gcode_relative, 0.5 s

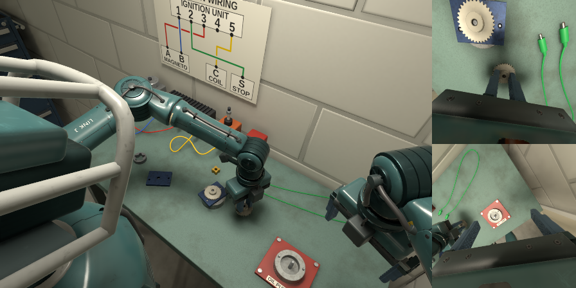R 372 -331 236, 16 -7 -98, -42 -91 0, 110. L 436 -83 34, 1 0 -100, 93 -38 1, 21. Base. Camera 56 -249 665, 58 42 -70, 61 -80 3

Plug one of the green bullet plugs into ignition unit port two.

T2 G91 G1 X1.9 Y-7.9 Z-11.0 A0.0 B0.1 C-8.4 S0.4
